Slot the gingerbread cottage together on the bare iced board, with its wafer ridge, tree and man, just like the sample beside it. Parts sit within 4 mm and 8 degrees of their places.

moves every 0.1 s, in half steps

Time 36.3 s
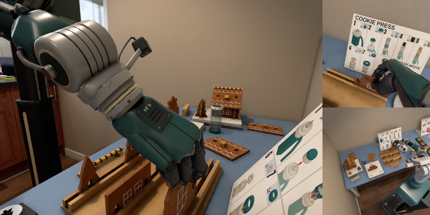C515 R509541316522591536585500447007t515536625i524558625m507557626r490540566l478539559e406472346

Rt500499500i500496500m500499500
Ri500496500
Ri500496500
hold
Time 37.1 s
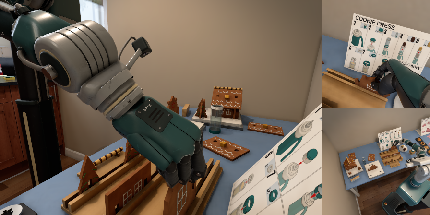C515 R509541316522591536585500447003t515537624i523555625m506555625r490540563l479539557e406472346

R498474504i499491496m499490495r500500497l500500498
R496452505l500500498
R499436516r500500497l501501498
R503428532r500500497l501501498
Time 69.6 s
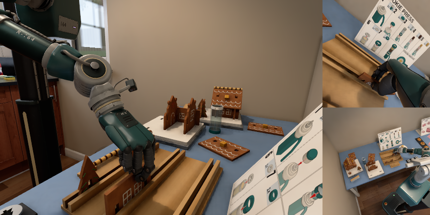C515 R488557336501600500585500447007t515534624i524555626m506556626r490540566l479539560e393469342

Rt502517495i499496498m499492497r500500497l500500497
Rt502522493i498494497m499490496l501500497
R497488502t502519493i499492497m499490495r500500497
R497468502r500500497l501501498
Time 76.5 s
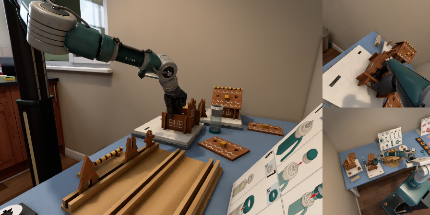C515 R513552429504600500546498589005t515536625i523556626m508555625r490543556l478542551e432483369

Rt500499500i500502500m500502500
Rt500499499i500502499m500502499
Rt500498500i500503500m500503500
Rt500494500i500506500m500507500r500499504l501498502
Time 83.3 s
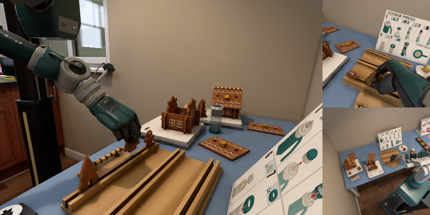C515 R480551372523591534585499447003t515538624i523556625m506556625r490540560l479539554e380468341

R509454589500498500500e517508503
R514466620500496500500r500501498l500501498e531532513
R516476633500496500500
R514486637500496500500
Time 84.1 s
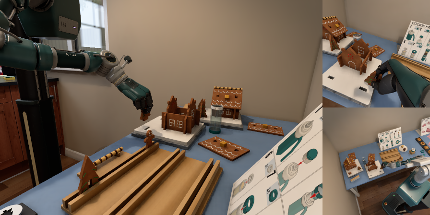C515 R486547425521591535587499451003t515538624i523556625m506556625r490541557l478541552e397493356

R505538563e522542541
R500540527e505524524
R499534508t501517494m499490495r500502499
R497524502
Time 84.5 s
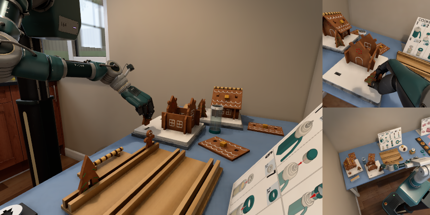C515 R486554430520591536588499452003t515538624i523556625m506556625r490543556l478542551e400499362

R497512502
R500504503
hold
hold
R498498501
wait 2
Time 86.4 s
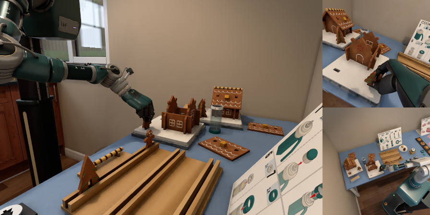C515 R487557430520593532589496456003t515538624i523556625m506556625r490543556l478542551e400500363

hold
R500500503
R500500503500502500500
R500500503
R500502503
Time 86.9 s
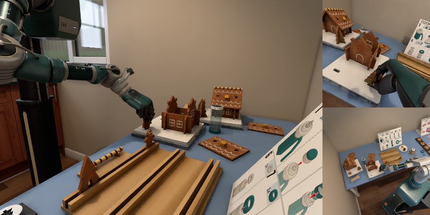C515 R487557430520593532589497455003t515538624i523556625m506556625r490543556l478542551e400500364

R500506503
R497508502
R497508502
R498508501499500498500
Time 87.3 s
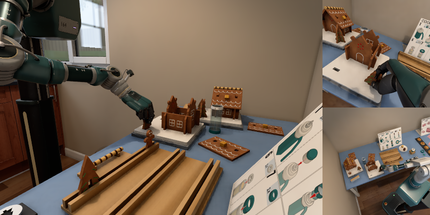C515 R487559430520593532589496455003t515538624i523556625m506556625r490543556l478542551e400501364

R498508501
R498508501
R500506503
R500506503
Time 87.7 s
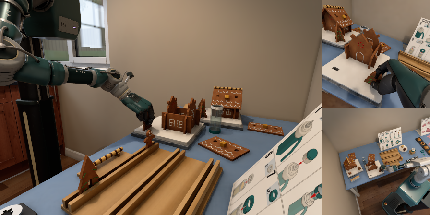C515 R487561430520593531589496455003t515538624i523556625m506555625r490543556l478542551e399502365

hold
R498498501
hold
hold
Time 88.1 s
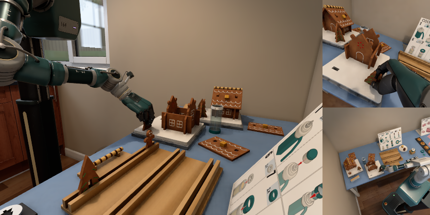C515 R487561430520593531589496455003t515538624i523556625m506555625r490543556l478542551e399502365

hold
hold
Rt500516494i499493497m499489494
R498500504t500513496i499494498m500491496
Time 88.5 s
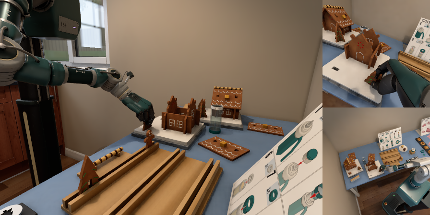C515 R487561430520593531589496455003t515538624i524556625m505555625r490543556l478542551e399502365

Rt500505499i500498500m500497499
Rt500499500i500501500m500501500
Ri500501500m500501500
R498500501t500499500i500502500m500502500
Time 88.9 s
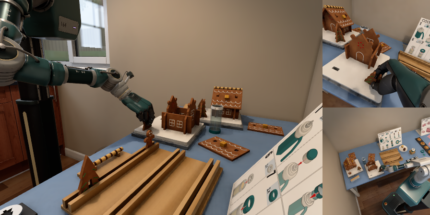C515 R487561430520593531589496455006t515536624i524558625m506557625r490543556l478542551e399502365

Rt500498500i500503500m500502500
Rt500495500i500505500m500506500r500499501l500500501
Rt500493500i500506500m500507500r500498504l500498504
Rr500496505l500499503
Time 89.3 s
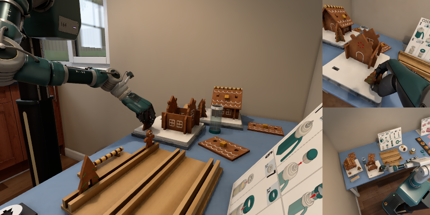C515 R487561430520593531589496455018t515531624i524563625m506563625r490542558l478541553e399502365

Rt500497500r500498506l500499504
hold
Rr500499503l501498504
Rr500500502
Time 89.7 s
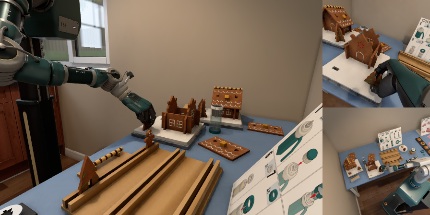C515 R487561430520593531589496455021t515529624i524565625m506565625r490540563l478539557e399502365

Rr500500502l501499503
hold
Rr500500502
Rl500500501
R498498501
R496482498
R493462493
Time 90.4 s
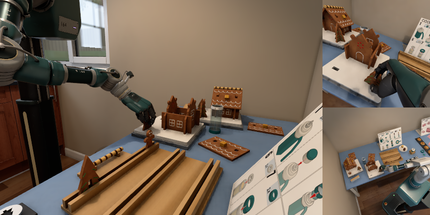C515 R487559430520593531589496455021t515529624i524565625m506565625r490540566l479539560e399501364

R489446488
R487440485
R488442472503502498500
R489450454508504497500
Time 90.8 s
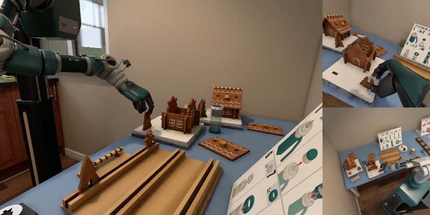C515 R484547425521592532589495454021t515529624i524565625m506565625r490540566l479539560e397496358

R492468423512504496500e460432440
R496482393518504495500e447414435
R498498376521506492500e441416444
R500512375523506491500e447428459
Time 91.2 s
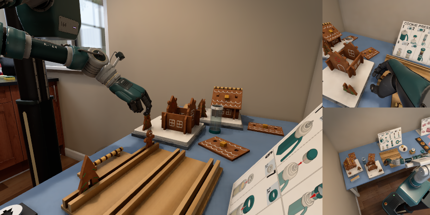C515 R484543404526587542587498451021t515529624i524565625m506565625r490540566l479539560e386480346

R506526383520506491500e463450475
R512534399516506491500e478478489
R511538436511504495500
R510534473508502497500
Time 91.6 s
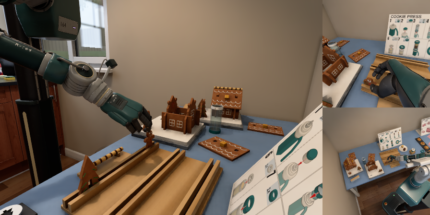C515 R486550383532579552585500447021t515529624i524565625m506565625r490540566l479539560e381474343

R508522494503502498500
hold
hold
hold
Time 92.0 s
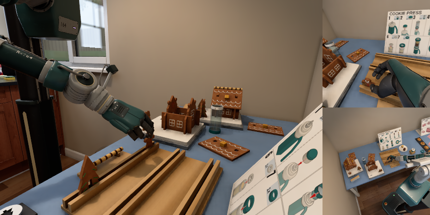C515 R487553382534578553585500447021t515529624i524565625m506565625r490540566l479539560e381477344

hold
R500500503
R500502503
R501510509
R506518515
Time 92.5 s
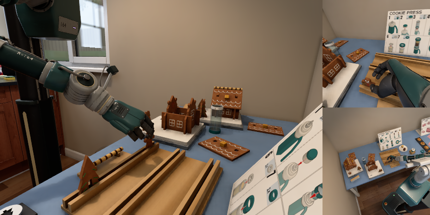C515 R488554382534578553585500447021t515529624i524565625m506565625r490540566l479539560e382478344

R509524520
R511526522
R508524519
R506520515
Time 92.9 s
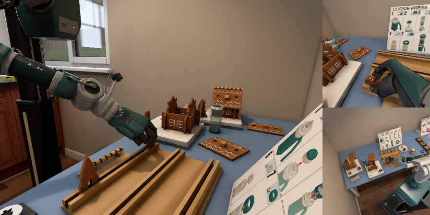C515 R490559386533578553585500447021t515529624i524565625m506565625r490540566l479539560e384484348

R502512510
hold
hold
hold
R500498503t500505500i500495500m500495500
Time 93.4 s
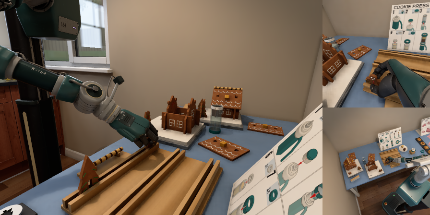C515 R491561387534578553585500447021t515529624i524565625m506565625r490540566l479539560e384486349

hold
Rt500505500i500495500m500495500
Rt500505500i500495500m500495500
Rt500504500i500495500m500495500
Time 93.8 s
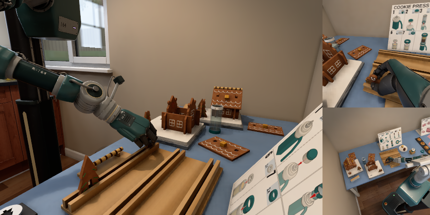C515 R491561387534578553585500447008t515535625i524558626m506558626r490540566l479539560e385486349

Rt500505500i500494500m500495500
Rt500500499i500494500
Rt500504499i499498499m500498499
Rt501512496i498496498m500495497r500501498l500500498
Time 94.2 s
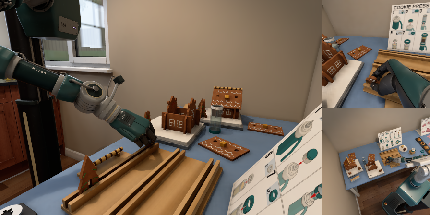C515 R491561387534578553584500447005t515535625i524555626m506556626r490540566l479539560e385486349

Rt502520493i498494497m499493496r500500497l501500497
R498490501t502520492i498492496m499492495
R498468501t502519493i498491496m499491495r500500497l501501497
R497448507i498490496r500500497
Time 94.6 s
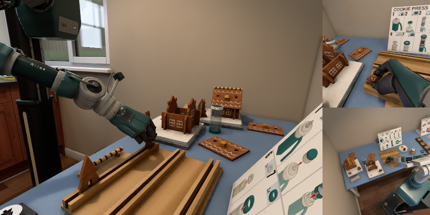C515 R491557387534578553584500446003t515538624i523556625m506556625r490540562l479539556e384484348

R500438517l501500498
R506436543500498500500r500500497l500500498
R511436575e523492498
R515436602500498500500m500491496r500501497l500500498
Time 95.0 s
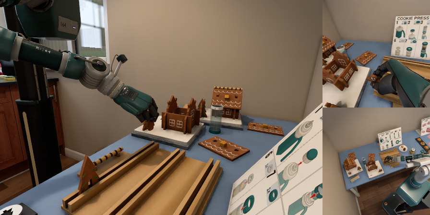C515 R493543399533578553585500447003t515538624i523555625m506556625r490540559l479540554e386480346

R519442617500498500500
R519452624500496500500r500501498l500501498
R518460627e558550545
R517470628500496500500e564554555
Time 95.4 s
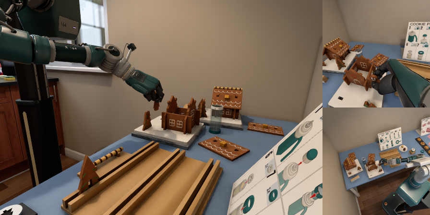C515 R497533425532578554586500449003t515538624i523555625m507556625r490541557l479541552e397489353

R519480631r499501499l500501499e566558569
R519496631500498500500e565560582
R519514628499498498500e558556589
R515538614r500502499e541552589
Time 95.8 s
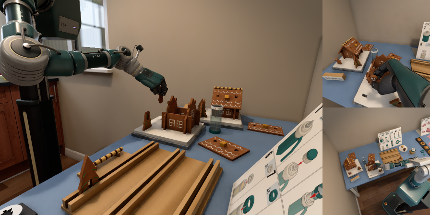C515 R501534453531578554587500451003t515538624i523555625m507556625r490542556l478541551e411502371

R510564591500498500500e520546577
R505578560e503536557
R501574529502498499500e491524533
R499558508e487514516
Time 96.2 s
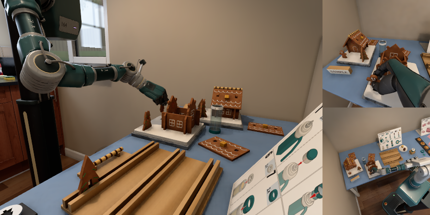C515 R503549464530578555588500452003t515538624i523555625m507556625r490543556l478541551e413510384

R498542501e491508509
R497528502
R498514501
hold
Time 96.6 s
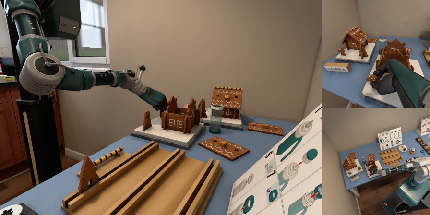C515 R503554463530578555588500452003t515538624i523555625m507556625r490543556l478541551e412511385

hold
hold
R498502501497504500500
R498504501496506501500
R498504504
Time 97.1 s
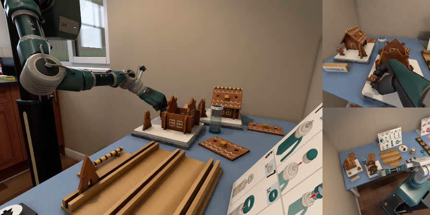C515 R503555463531579553587499450003t515538624i523555625m507556625r490543556l478541551e412512386

hold
R498502501
hold
hold
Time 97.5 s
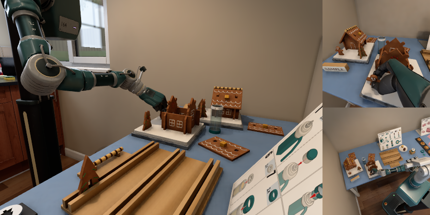C515 R503555463531579553586499450003t515538624i523555625m507556625r490543556l478541551e412512387

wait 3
R500502503
R500504503
R498506501
R497506502
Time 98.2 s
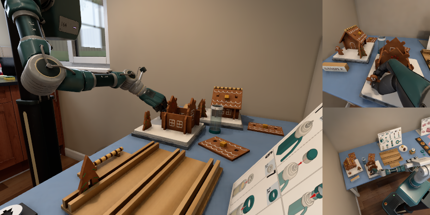C515 R503556463531579553586499450003t515538624i523555625m507556625r490543556l478541551e411512387

R497508502
R498508501
R498508501
R500508503
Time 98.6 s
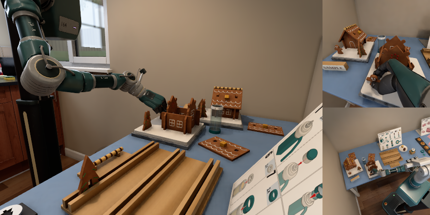C515 R503558463531579553586500450003t515538624i523555625m507556625r490543556l478541551e411513387

R500508503
R498506501
hold
hold
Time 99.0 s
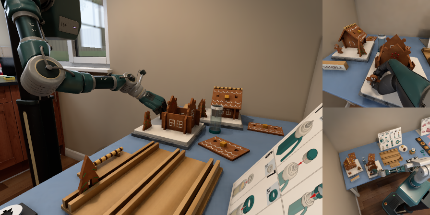C515 R503559463532579553586499450003t515538624i523555625m507556625r490543556l478541551e411513388

Rt502513496i499493498m499492497
Rt501504499i500498499m500497499
Rt500499500i500501500m500501500
Rt500499500
Rt500498500i499502500m500502500
Rt500498500i500502500m500503500
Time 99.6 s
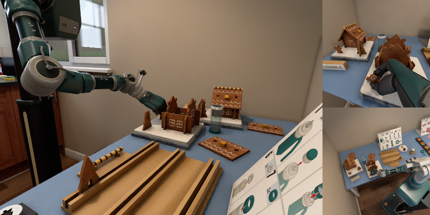C515 R503560463531579553586499450008t515535624i523558626m507558626r490543556l478541551e411513388

Rt500495500i500506500m500506500r500499501l500499501
Rt500494500i500507500m500507500r500499502l501498503
Rm500505500r500498506l501498505
Ri500503500r500499504
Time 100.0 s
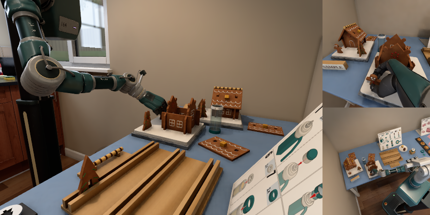C515 R503560463531579553586499450020t515529624i523564626m507565626r490541560l479539554e411513388

Rr500498507
R500500503r500499505l500500502
hold
Rl500500502
Rr500500501l500500502
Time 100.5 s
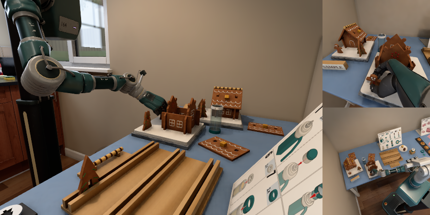C515 R503560463531579553586499450021t515529624i523565626m507565626r490540566l478539558e411513388

hold
Rl500500502
R497496500
R493480493
R486460483
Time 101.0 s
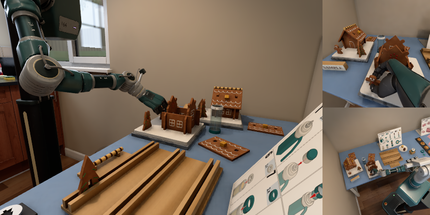C515 R502557462531579553586499450021t515529624i523565626m507565626r490540566l478539560e410513387

R482440474e497480458
R482424471e501474453
R490410485e512474465
R498408501e523476481
